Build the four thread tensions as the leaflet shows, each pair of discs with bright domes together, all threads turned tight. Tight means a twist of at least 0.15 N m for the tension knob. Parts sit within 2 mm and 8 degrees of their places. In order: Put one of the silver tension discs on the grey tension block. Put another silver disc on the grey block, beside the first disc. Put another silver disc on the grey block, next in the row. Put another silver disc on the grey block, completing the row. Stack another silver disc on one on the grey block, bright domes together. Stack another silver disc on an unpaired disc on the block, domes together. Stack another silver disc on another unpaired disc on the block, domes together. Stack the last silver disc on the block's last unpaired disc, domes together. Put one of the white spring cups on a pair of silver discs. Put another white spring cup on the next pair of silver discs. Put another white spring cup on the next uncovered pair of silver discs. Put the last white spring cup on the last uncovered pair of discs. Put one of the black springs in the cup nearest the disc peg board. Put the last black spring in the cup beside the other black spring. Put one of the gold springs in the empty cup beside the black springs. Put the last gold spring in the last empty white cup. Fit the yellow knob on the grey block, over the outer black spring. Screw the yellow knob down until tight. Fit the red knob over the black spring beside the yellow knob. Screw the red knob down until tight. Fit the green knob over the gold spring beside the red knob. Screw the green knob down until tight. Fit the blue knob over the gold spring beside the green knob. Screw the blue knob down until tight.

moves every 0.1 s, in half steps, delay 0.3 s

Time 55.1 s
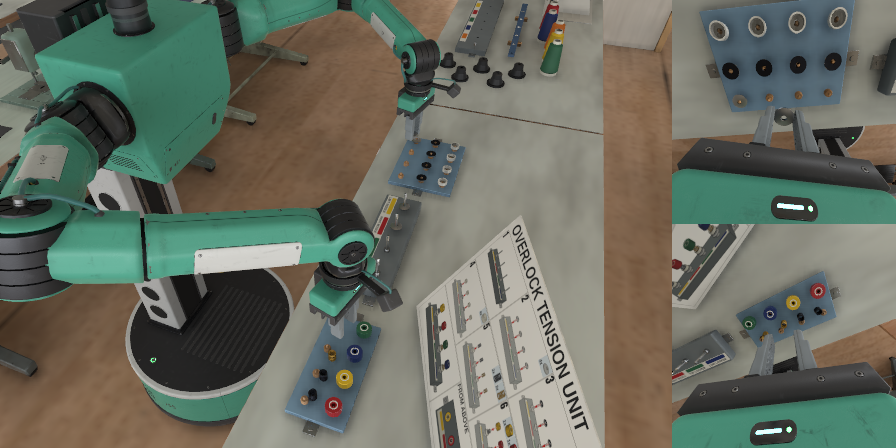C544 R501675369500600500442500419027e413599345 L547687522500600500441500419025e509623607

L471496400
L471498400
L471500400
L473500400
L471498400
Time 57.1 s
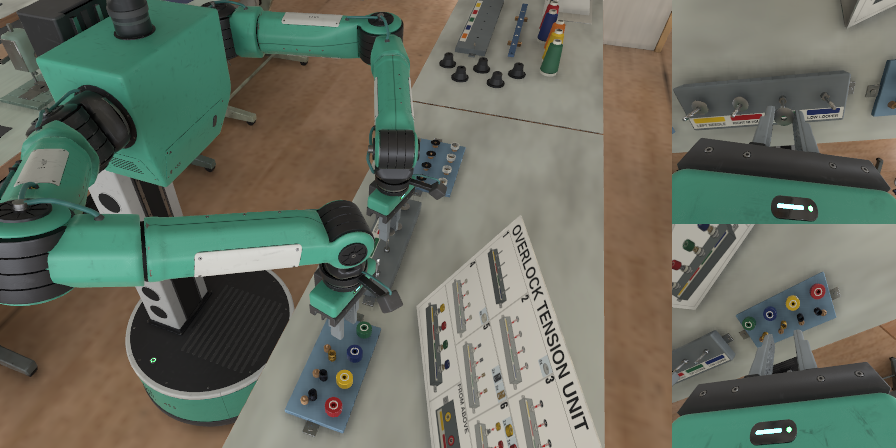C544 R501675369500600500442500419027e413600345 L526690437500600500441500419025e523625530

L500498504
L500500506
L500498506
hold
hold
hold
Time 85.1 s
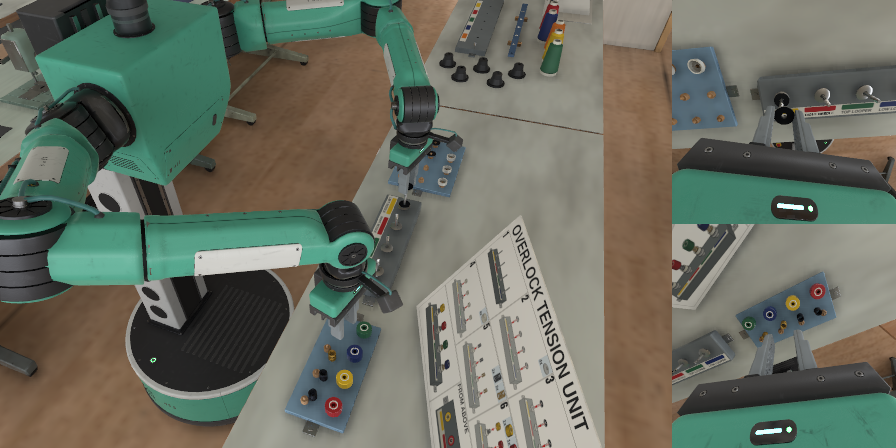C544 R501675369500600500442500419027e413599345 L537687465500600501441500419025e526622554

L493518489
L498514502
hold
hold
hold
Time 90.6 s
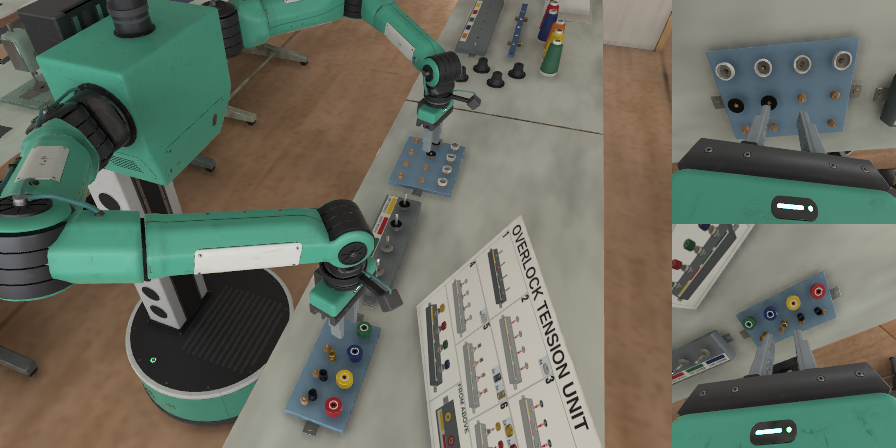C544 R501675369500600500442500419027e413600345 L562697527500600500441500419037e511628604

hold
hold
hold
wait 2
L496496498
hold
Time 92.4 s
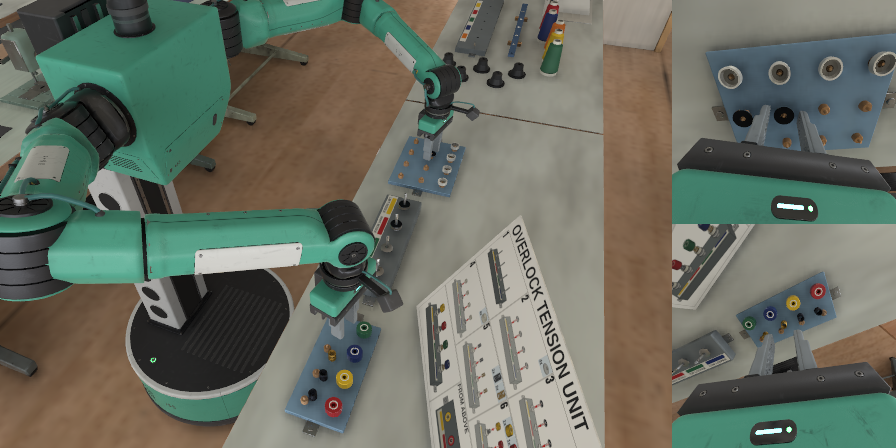C544 R501675369500600500442500419027e413599345 L563708529500600500441500419037e511630603

hold
L498498500500500500493
hold
L498496500500500500493
hold
hold
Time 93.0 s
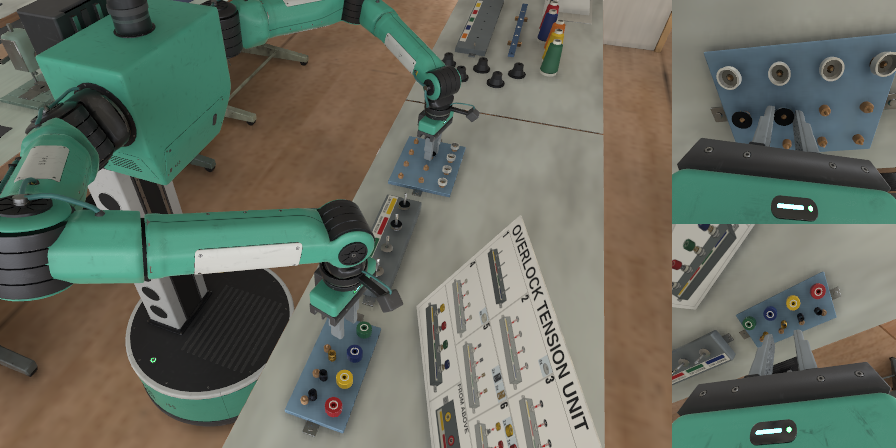C544 R501675369500600500442500419027e413599345 L563708529500600500441500419026e511630603

hold
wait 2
L498476500
L496448498
L493424487
L486416471
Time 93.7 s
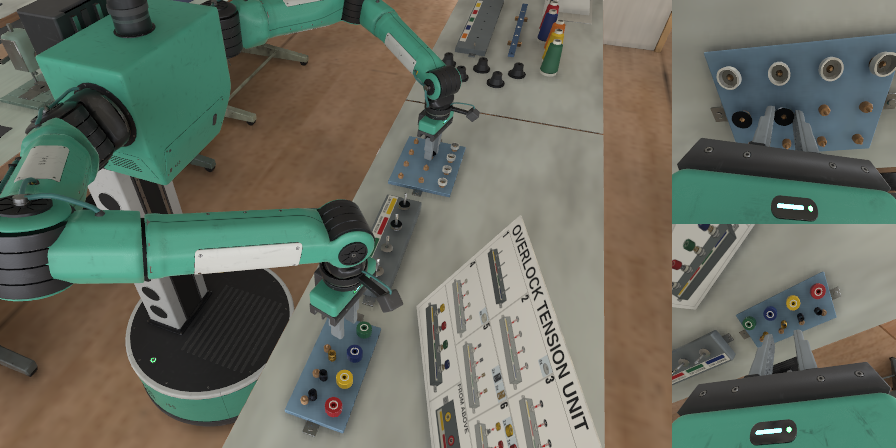C544 R501675369500600500442500419027e413599345 L563706529500600500441500419025e511630603

L476428444500500500500
L468448421e526474452
L462474411
L459490407
L459496405
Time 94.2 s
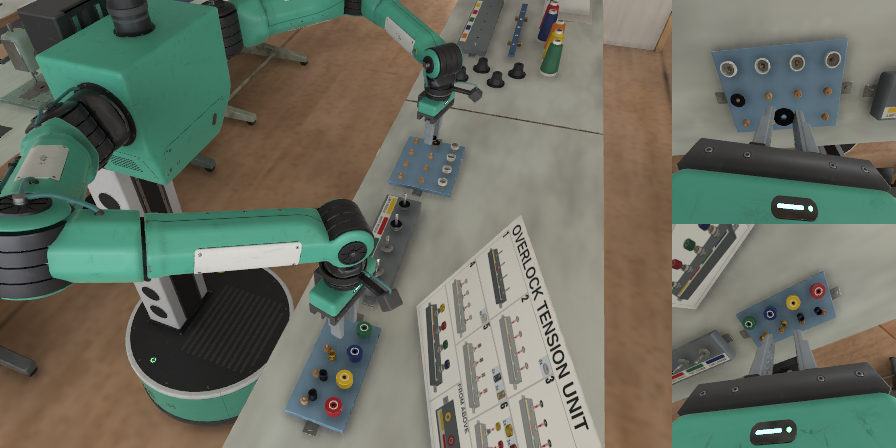C544 R501675369500600500442500419027e413600345 L558688517500600500441500419025e514623599

L459498407
L459498407
L459498405
L459498405e520494415
L459500407
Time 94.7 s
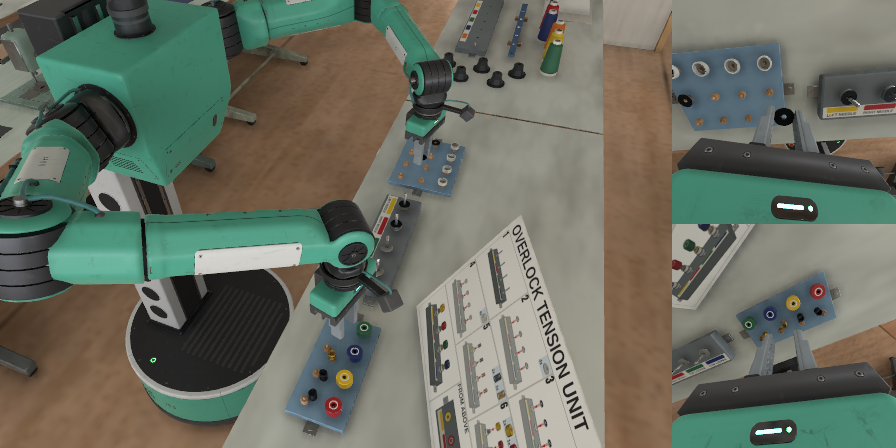C544 R501675369500600500442500419027e413600345 L548687492500600500441500419025e521622580

L461498407
L461498407
L459498405
L459498407
L460498409
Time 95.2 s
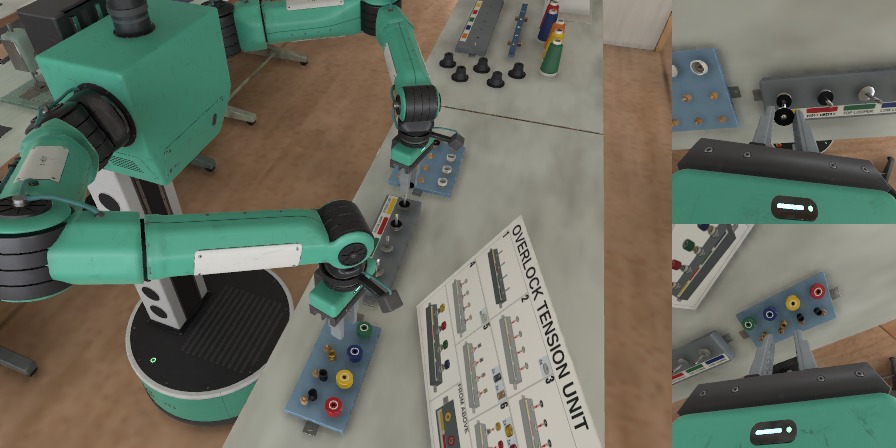C544 R501675369500600500442500419027e413599345 L538687466500600500441500419025e526622557

L462500415
L467504427
L476508444
L486514471
L493518491
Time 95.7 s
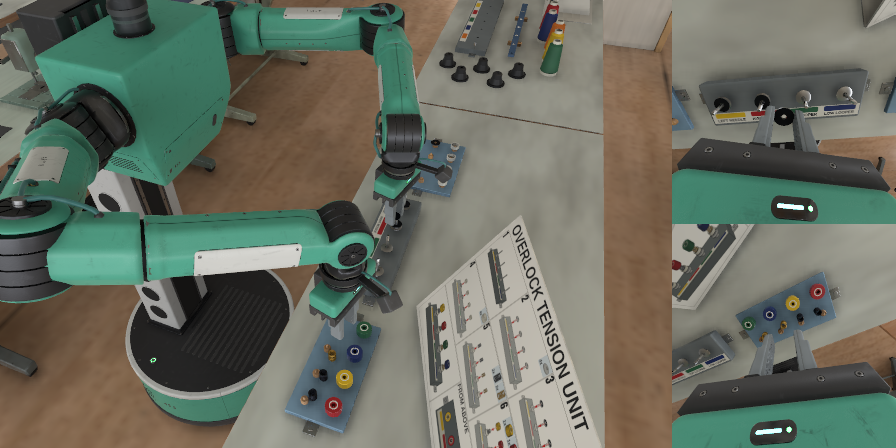C544 R501675369500600500442500419027e413599345 L528687442500600500441500419025e524623534

L498512502
hold
hold
L498498502
hold
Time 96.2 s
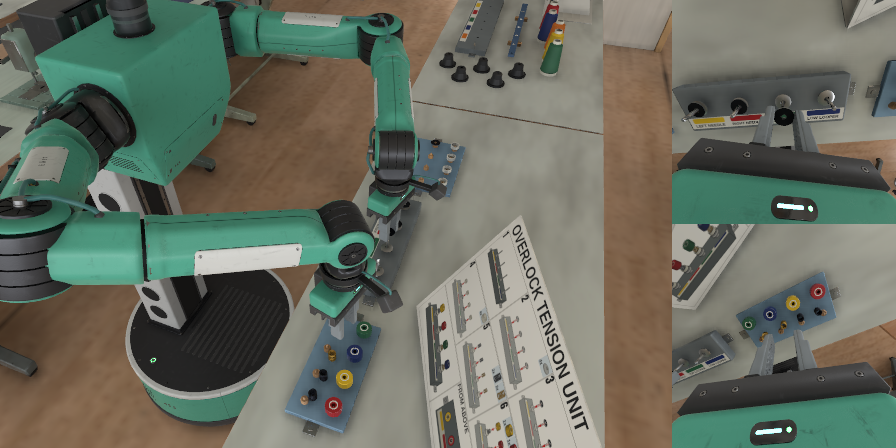C544 R501675369500600500442500419027e413599345 L526691437500600500441500419025e523625530

hold
L500498504
L500498506
hold
hold
hold
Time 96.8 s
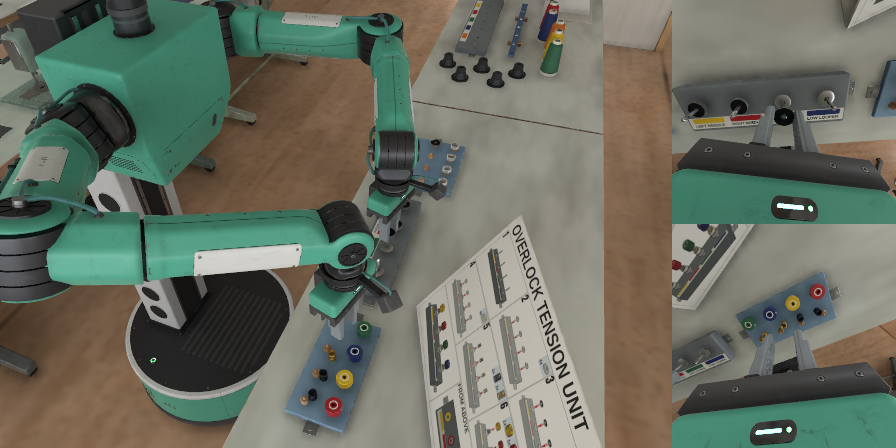C544 R501675369500600500442500419027e413599345 L526691437500600500441500419025e524625530

L498504502
L498508504
L498508504
L498506504
L498508502
L498510502
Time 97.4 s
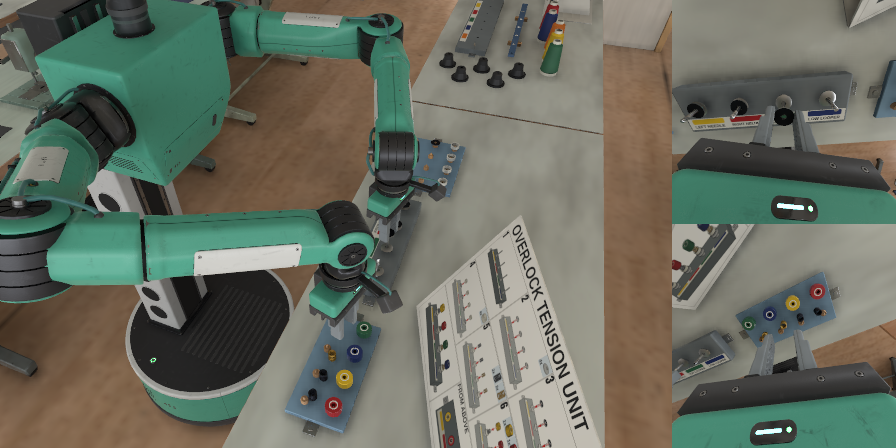C544 R501675369500600500442500419027e413599345 L526692438500600500441500419025e524626530

L500516502
L500524504
L498530504
L500528502
L500520502e498508494
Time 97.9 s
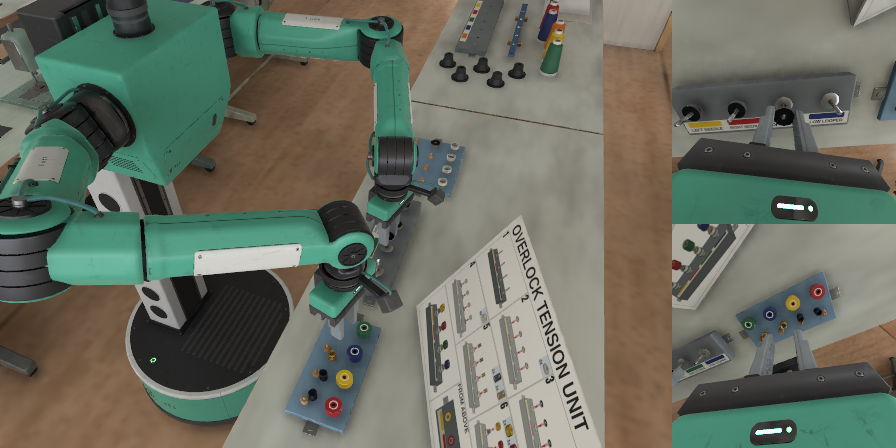C544 R501675369500600500442500419027e413599345 L526696438500600500441500419025e523628530

L498512502
L498504502
hold
hold
L498500504500500500512
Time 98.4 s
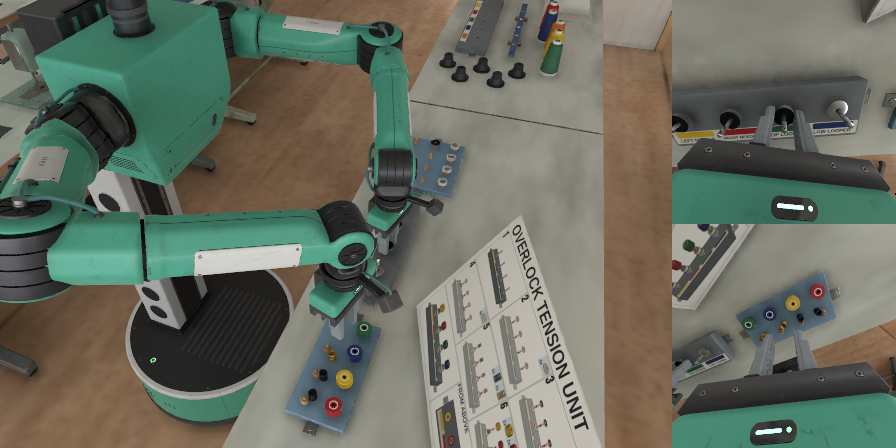C544 R501675369500600500442500419027e413599345 L526702438500600500441500419025e523630529

hold
hold
L500498502
L500484502
L500460502500496500500
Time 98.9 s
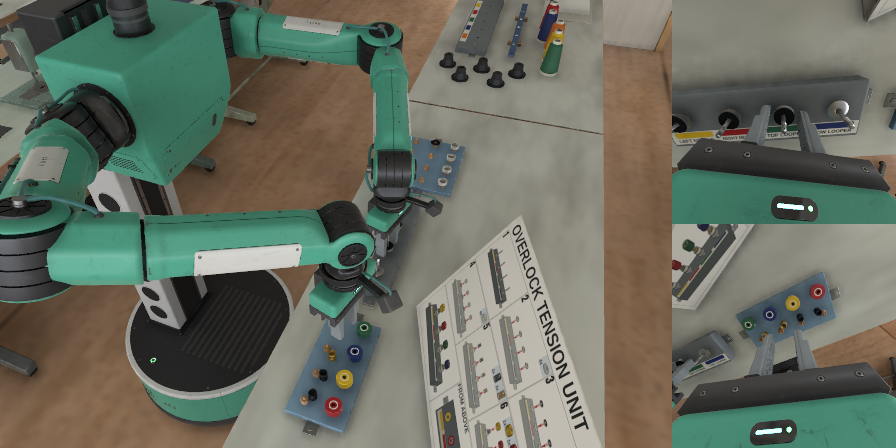C544 R501675369500600500442500419027e413599345 L526702438500600500441500419037e523630529

L500442504500492500500
L500436506500490500500
L508444525500490500500
L522462558500488500500
L532480585500488500500
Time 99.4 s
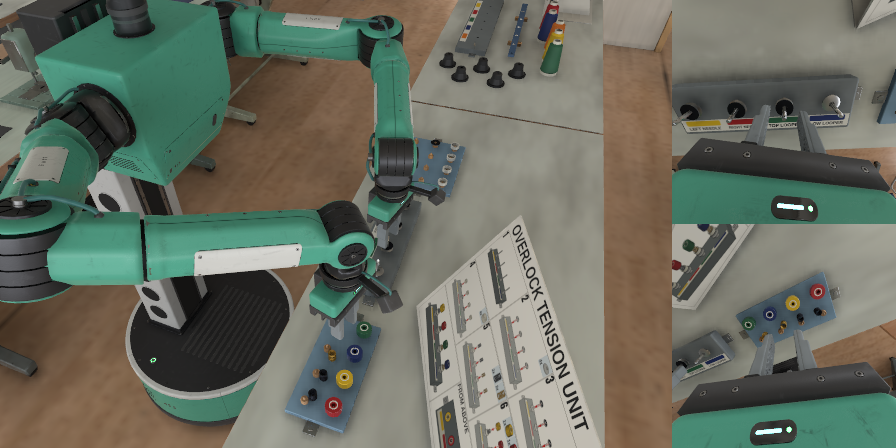C544 R501675369500600500442500419027e413599345 L526692438500600500445500416037e524625530

L537492595500488500500
L539496599500490500500
L539498599500490500500
L537500599500488500500e496494588
L537500599500488500500
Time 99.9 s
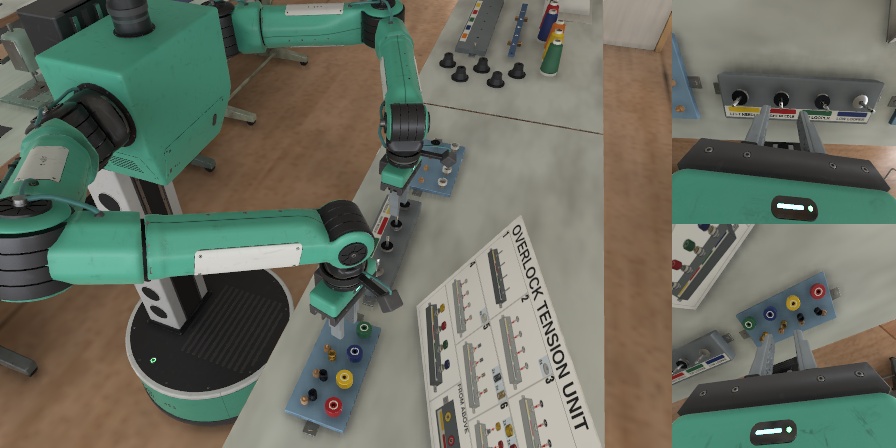C544 R501675369500600500442500419027e413599345 L535686459500600500455500411037e526622551

L539502599500488500500
L539508599502488500500
L537512599502488500500
L537514597500488500500
L537514597500488500500
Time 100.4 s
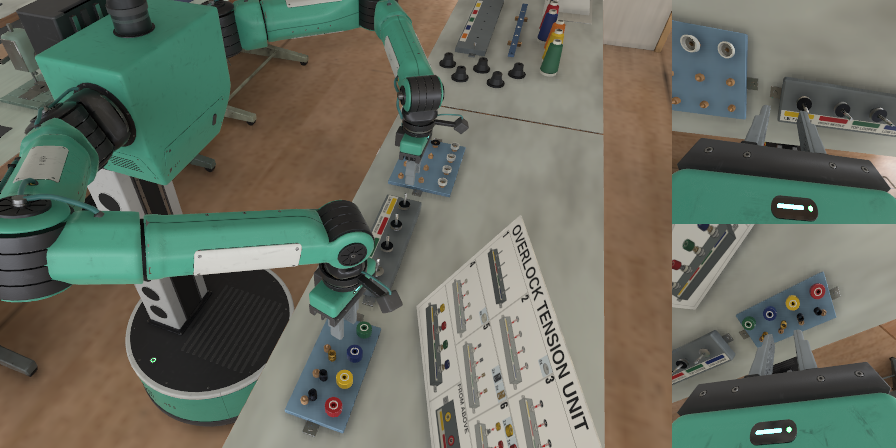C544 R501675369500600500442500419027e413599345 L545687485501600500465500406037e523622575

L537514597500490500500
L539514597500490500500e476504556
L539514597502488500500e474502554
L537512597502488500500e474506550
Re506508500 L537512597500488500500e472508548
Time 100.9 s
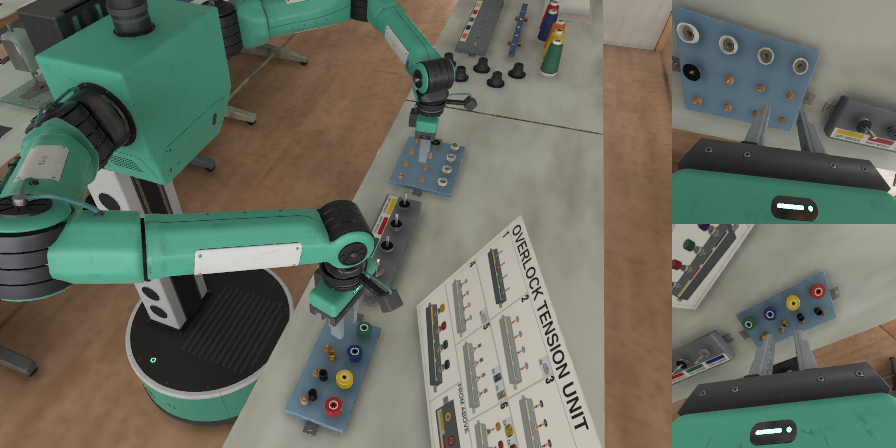C544 R501675369500600500442500419027e413599345 L556692511500600499475499403037e516624595

L535514593500488500500e475508542
L532516585500488500500e477510534
L524518564500490498500e486508521
L513524539502492498500e493508510
L507520519
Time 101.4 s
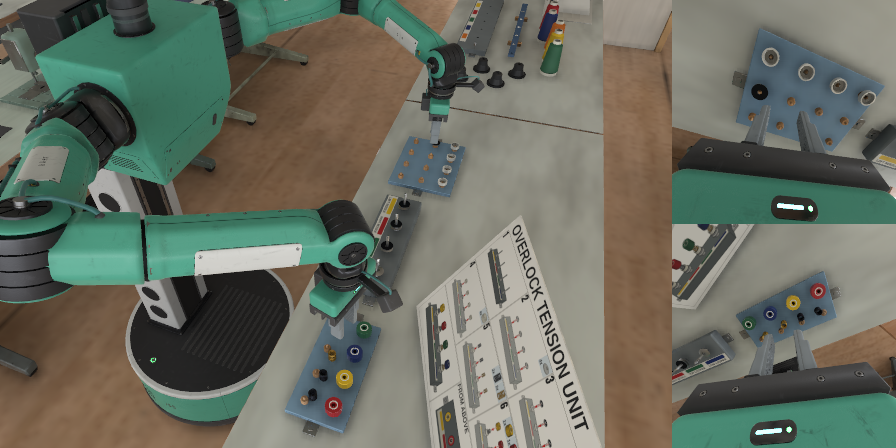C544 R501675369500600500442500419027e413600345 L566696536500600499486499401037e508626608

L502508506500498500500
hold
hold
hold
hold
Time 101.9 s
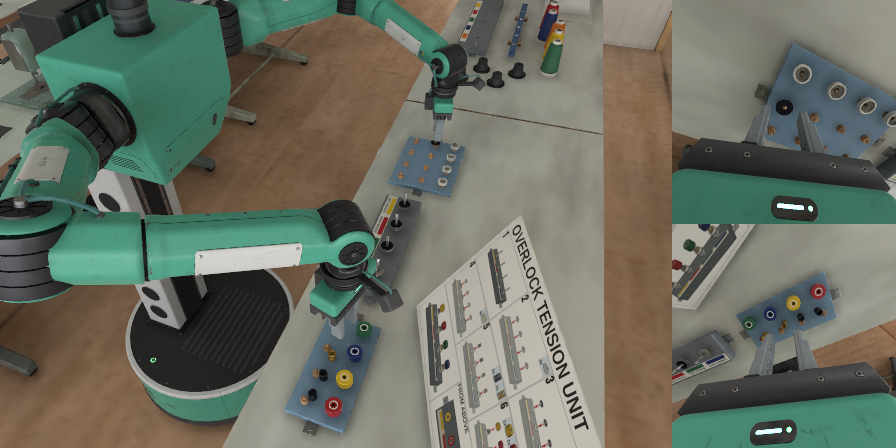C544 R501675369500600500442500419027e413600345 L568700542500600500490500401037e507627610

L498498498
L498498496
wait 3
L496514502
L496530504
L496534502
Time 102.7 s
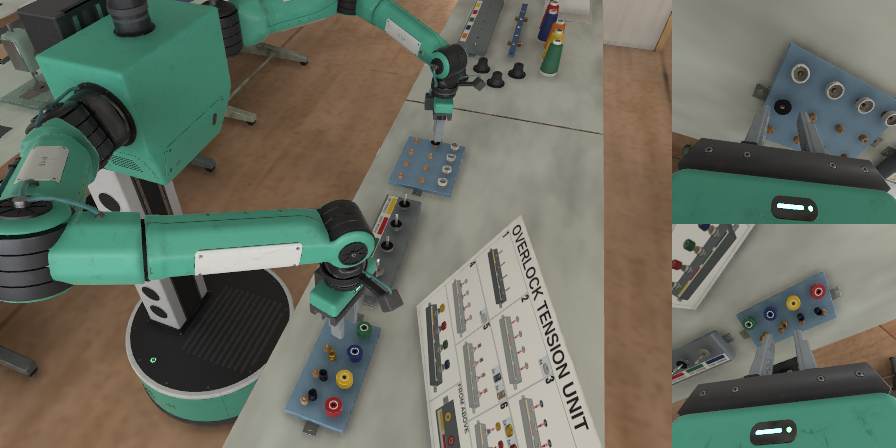C544 R501675369500600500442500419027e413600345 L568700541500600500490500401037e507627610

L498526500
L498514500
hold
hold
L498498500500500500493
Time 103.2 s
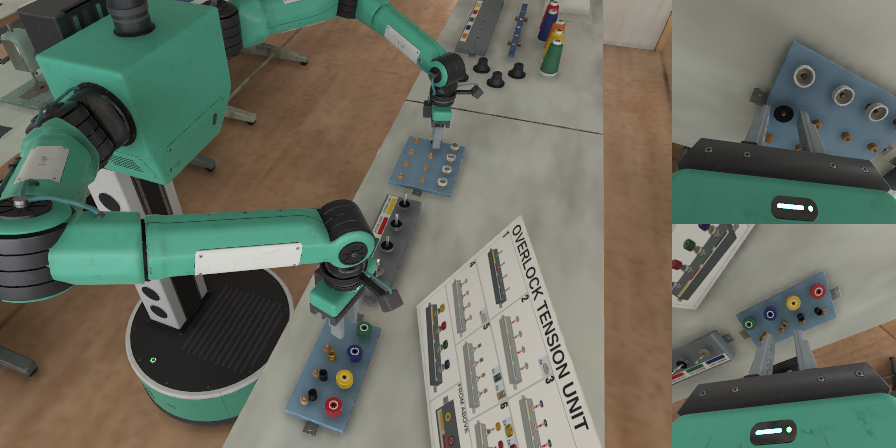C544 R501675369500600500442500419027e413600345 L568707542500600500490500401037e507630609

hold
hold
L498498502500500500493
hold
L498498500500500498493
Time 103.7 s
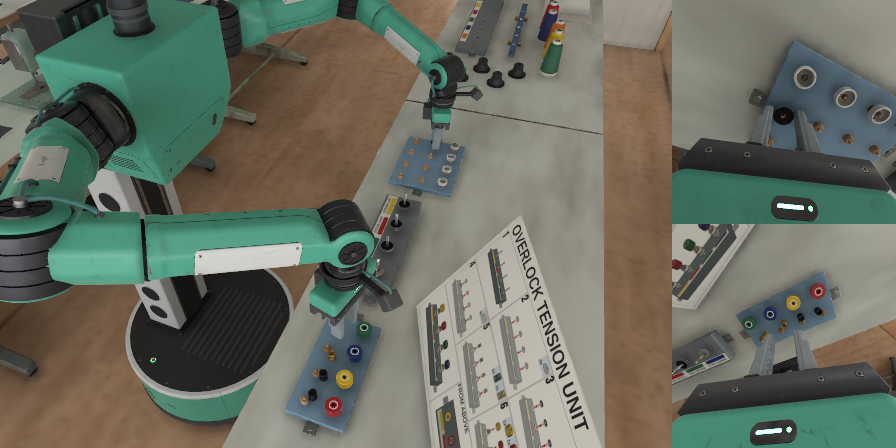C544 R501675369500600500442500419027e413600345 L568707542500600500490500401030e507630609

hold
L498498500500500500500
hold
hold
L498472500
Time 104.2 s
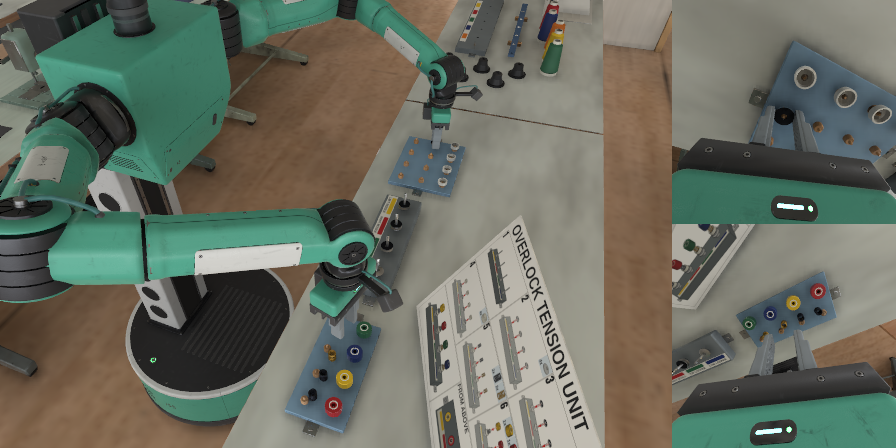C544 R501675369500600500442500419027e413600345 L568707542500600500490500401025e507630609

L496442496
L489418481
L483412463
L473430436e520474469
L464456415e529478454
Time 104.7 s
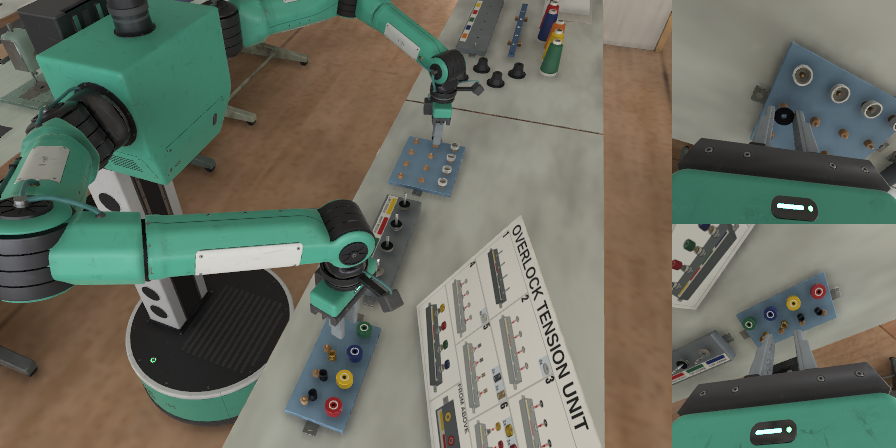C544 R501675369500600500442500419027e413600345 L567700541500600500490500401025e507627610

L459478403e534488444
L457490399e537496434
L457496399e535496432
L457498399
L457498399
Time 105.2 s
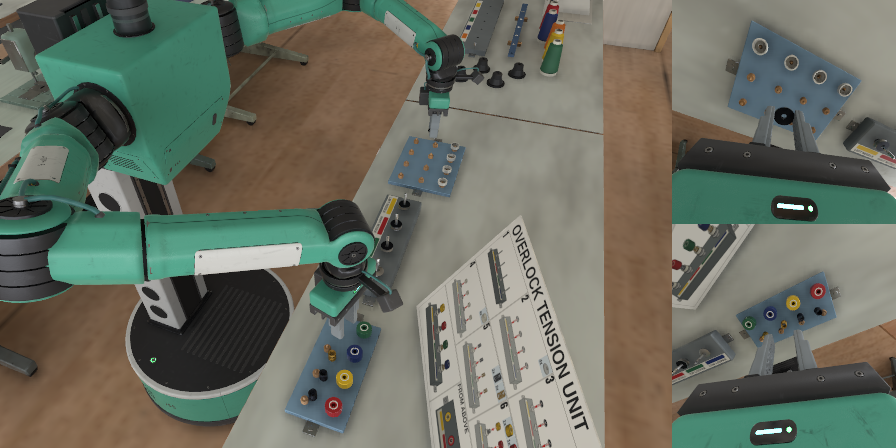C544 R501675369500600500442500419027e413600345 L559686520500600500490500401025e514622599

L457500399
L457500401
L457498401
L457498401e521498407
L457498401e515494409
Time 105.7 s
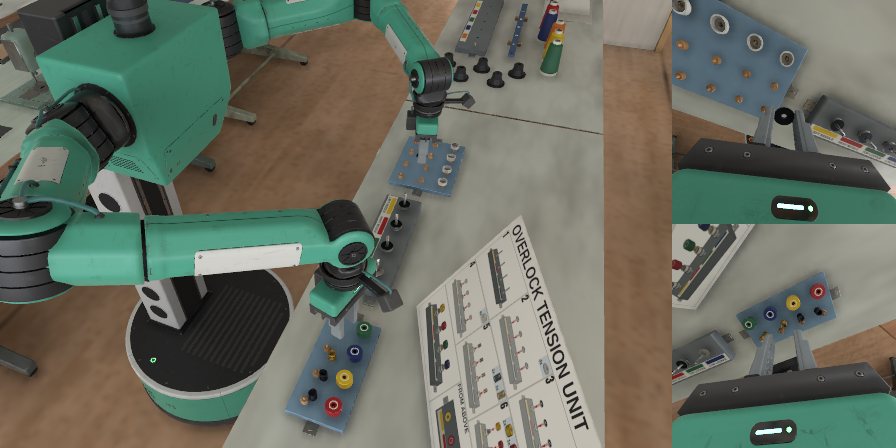C544 R501675369500600500442500419027e413600345 L548687493500600500490500401025e522622579

L457498401
L459498401
L459494401
L457500401
L457498401
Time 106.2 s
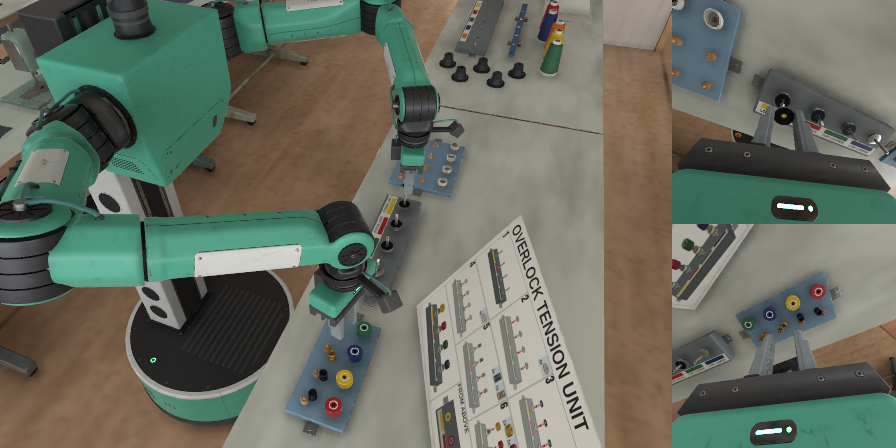C544 R501675369500600500442500419027e412601345 L537687465500600500490500401025e526621554

L457498403
L459498403
L461500407
L466502421
L472508440
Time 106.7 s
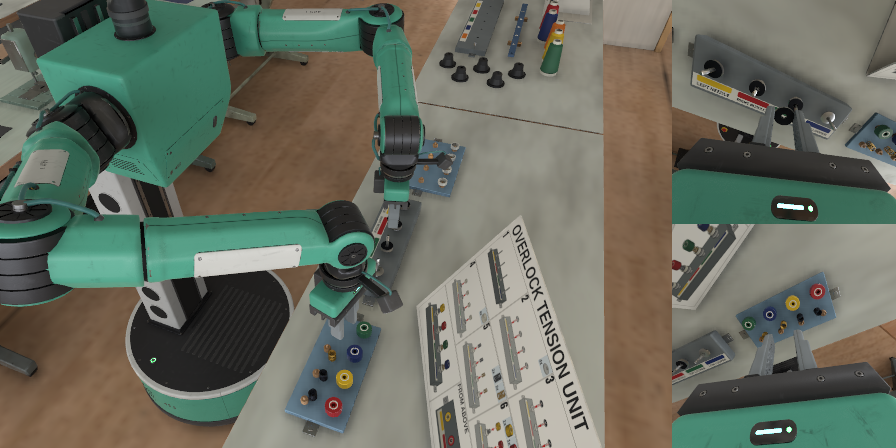C544 R501675369500600500442500419027e412601345 L527686438500600500490500401025e523623527

L484514465
L493518487
L498512500
L498504502
hold
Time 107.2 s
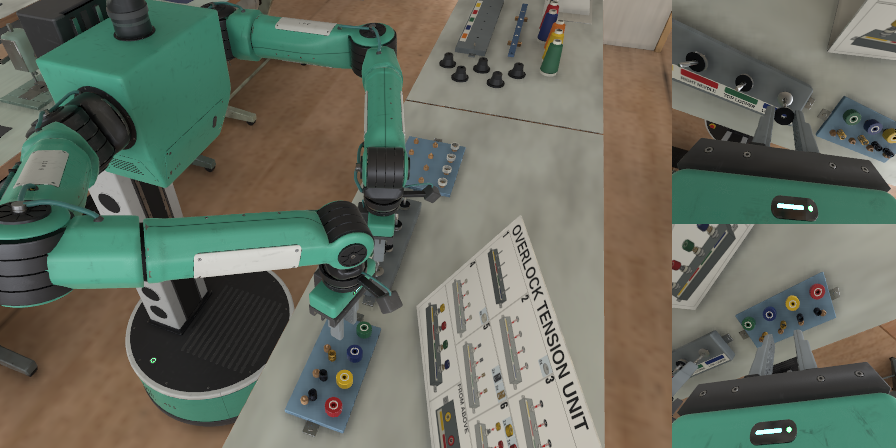C544 R501675369500600500442500419027e413601345 L520689420500600500490500401025e518625513

hold
hold
hold
L500498506
L499498508
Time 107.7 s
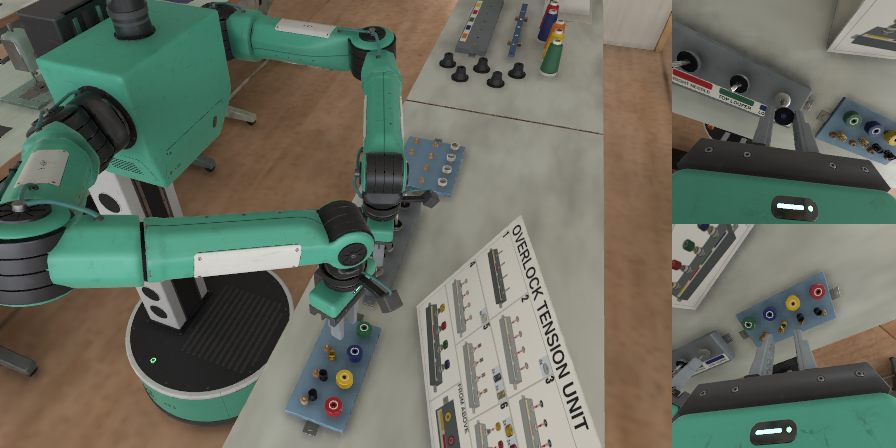C544 R501675369500600500442500419027e412601345 L520690420500600500490500401025e518626513

hold
hold
hold
L498502502
L498508502
L498510504
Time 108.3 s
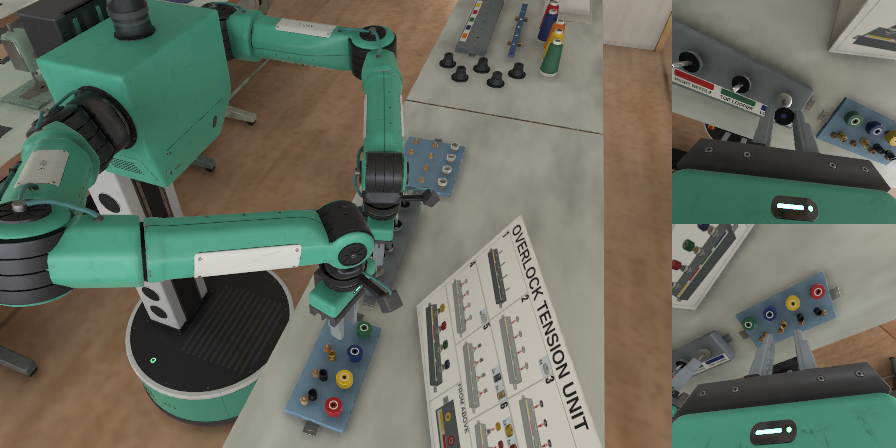C544 R501675369500600500442500419027e413601345 L520690421500600500490500401025e518626514

L500508504
L500506504
L500508502
L498516502
L498524502
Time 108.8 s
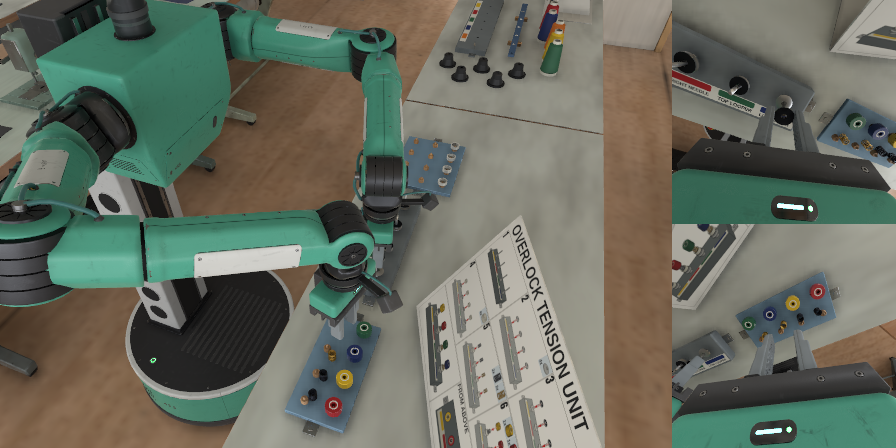C544 R501675369500600500442500419027e413601345 L520693421500600500490500401025e518627513

L498528504
L500526504
L500520502
L498512502
hold
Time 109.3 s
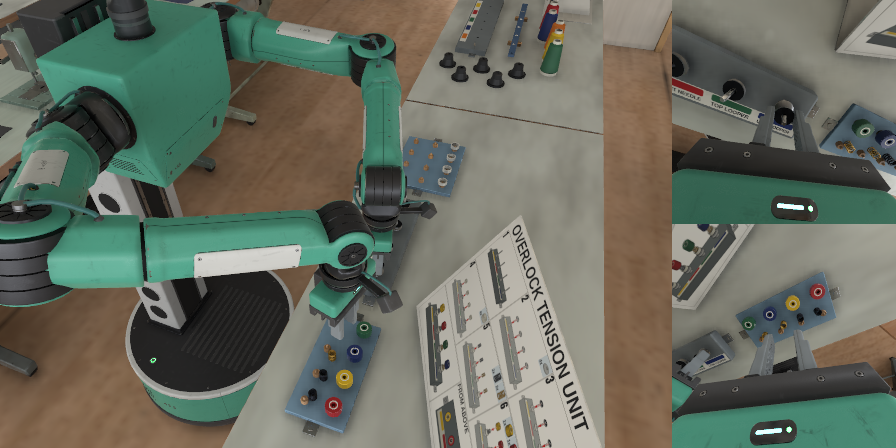C544 R501675369500600500442500419027e413601345 L520700421500600500490500401025e518631513

hold
hold
L500498502500500500512
hold
hold
hold
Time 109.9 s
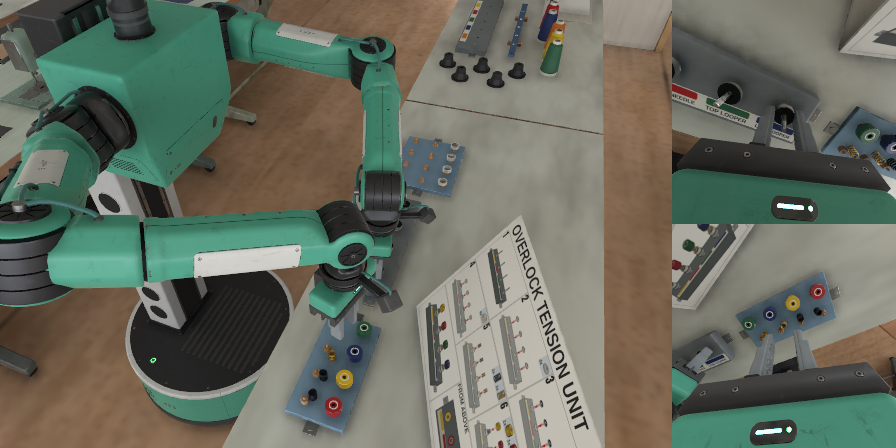C544 R501675369500600500442500419027e413601345 L520701421500600500490500401027e518632513

L498486504
L498462504500504500500
L500442504500508500500
L502434506500512500500
L514444527500514500500
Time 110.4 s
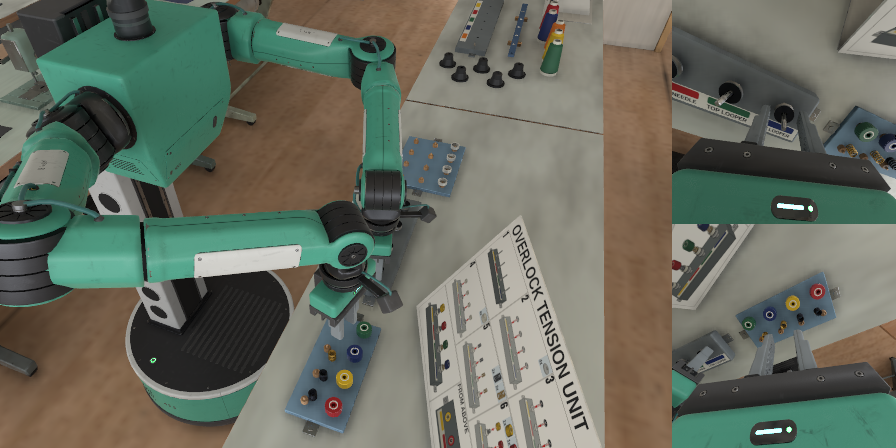C544 R501675369500600500442500419027e413601345 L520698421500600500488500401037e518630513

L532464556500514500500
L546482582500514500500
L554492592500514500500
L556496592500514502500
L554498592500512502500
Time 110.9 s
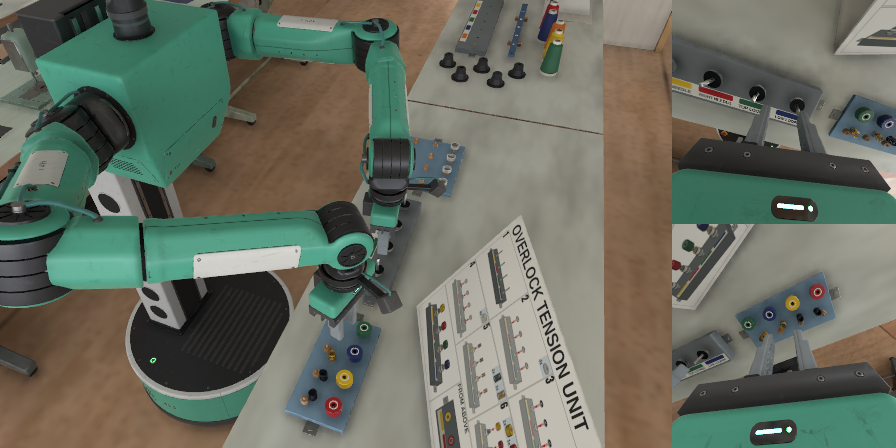C544 R501675369500600500442500419027e413601345 L526687431501600500476500403037e522624524

L552498592500512500500
L553498594500514500500
L555498594500514500500
L555500594500514500500e499496576
L553504594500514500500
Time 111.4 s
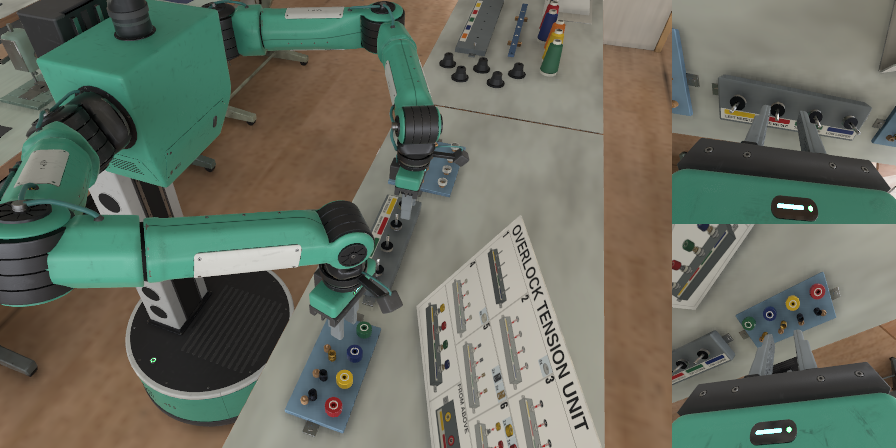C544 R501675369500600500442500419027e412601345 L541686456500600500464500407037e526624548

L552508592500514500500
L552520590502514500500
L552530590502514498500
L548536584500512498500
L543534573500512500500
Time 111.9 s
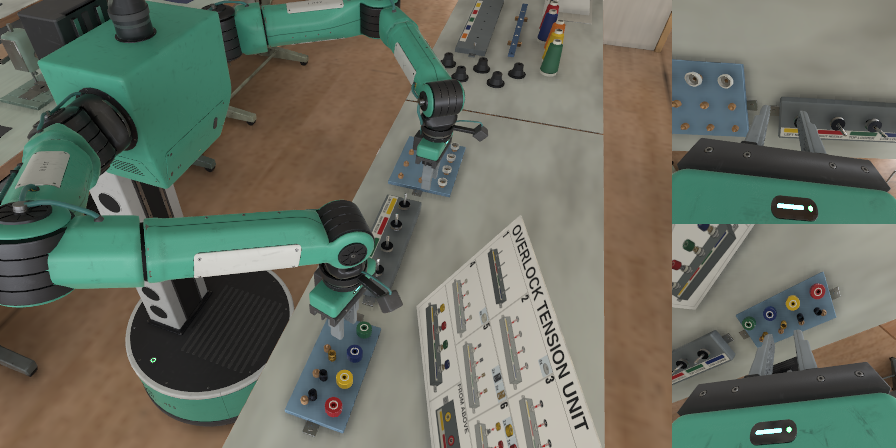C544 R501675369500600500442500419027e412601345 L555689481500600500452500412037e524625568

L532534556500512500500
L520532535500510500500
L507524517
L502510506500502498500
hold
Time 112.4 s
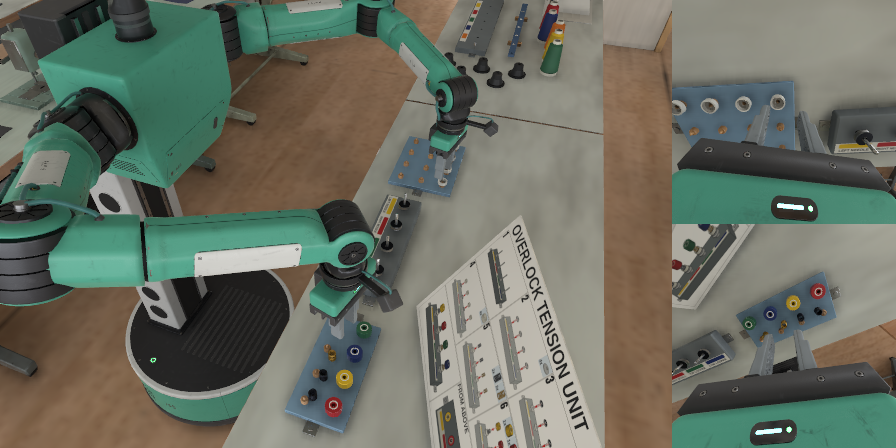C544 R501675369500600500442500419027e412601345 L565698498500600500442499418037e522630579

hold
hold
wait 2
L498498498
hold
hold
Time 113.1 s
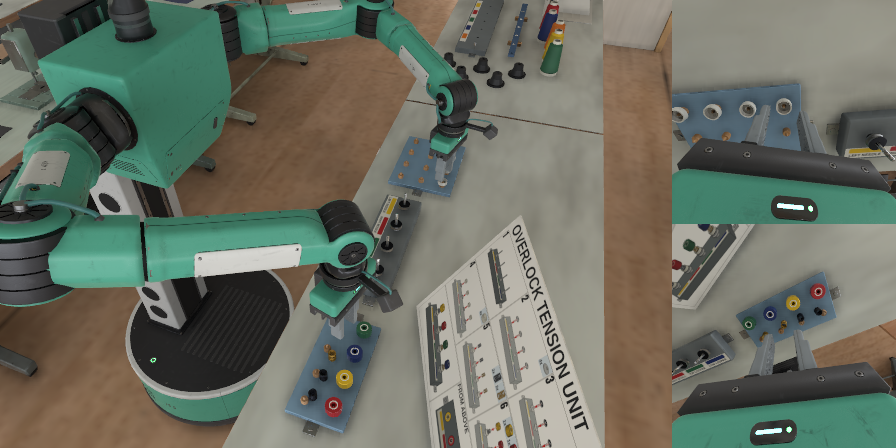C544 R501675369500600500442500419027e412601345 L566700498500600500441500419037e522631580

hold
Re508492501 L498512504500500500497e503500492
L498526504
L500530502
L498526502
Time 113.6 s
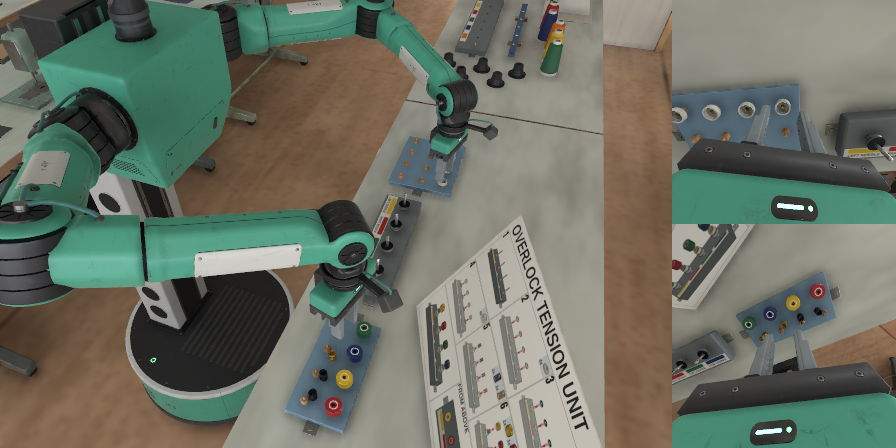C544 R501675369500600500442500419027e412601345 L566701498500600500441500419034e522630579

L498512502
hold
L498498502
L498496500500500500495
hold
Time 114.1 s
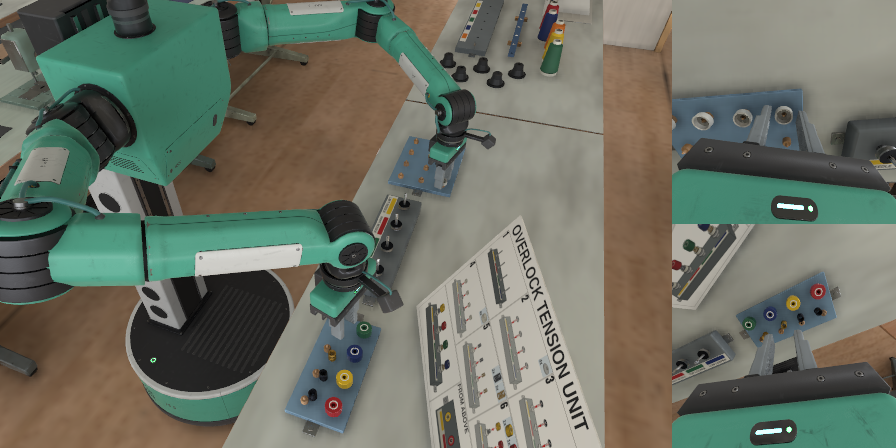C544 R501675369500600500442500419027e413600345 L566706498500600500441500419034e522633579

L498498500500500500495
hold
L498498502500500500495
hold
L500498502500500500495
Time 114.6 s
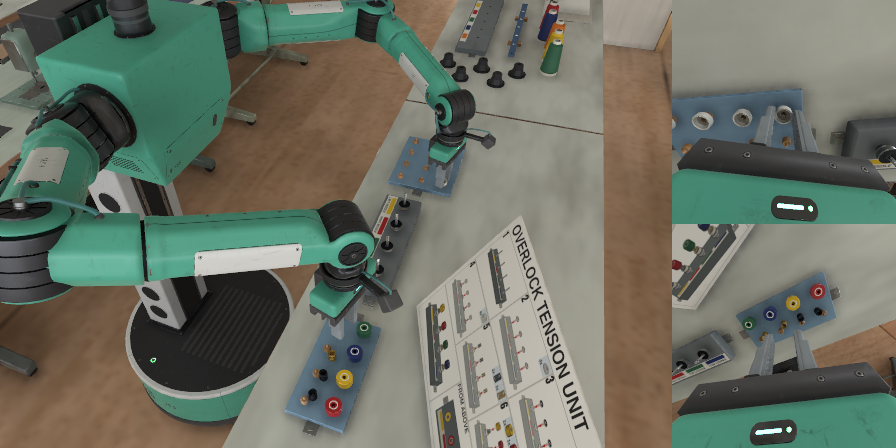C544 R501675369500600500442500419027e413600345 L566706498500600500441500419024e522632578

hold
L498498500500500500495
L498498500500500500504
L498498502
hold
hold
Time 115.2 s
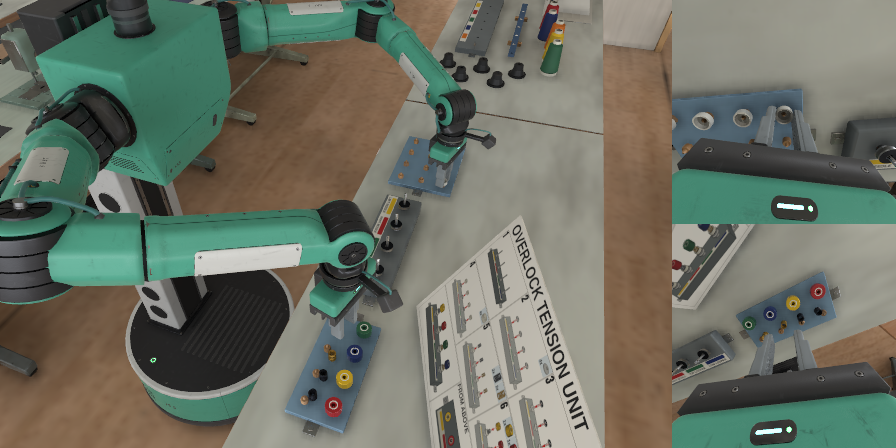C544 R501675369500600500442500419027e413600345 L566706498500600500441500419022e522632578

L498476500
L496452500
L490428493
L479418482
L462424465
L445442450
L436466439
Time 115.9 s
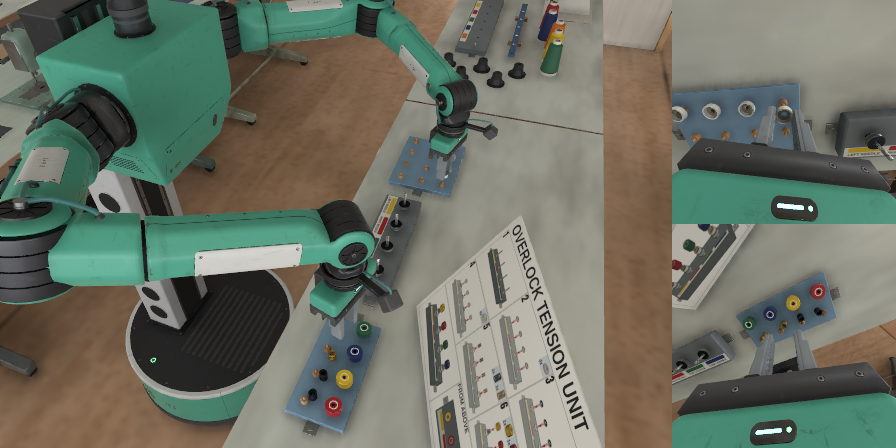C544 R501675369500600500442500419027e413600345 L565695497500600500441500419022e522627579

L431486433e509488457
L430496435
L434498439
L445504450
L459510463
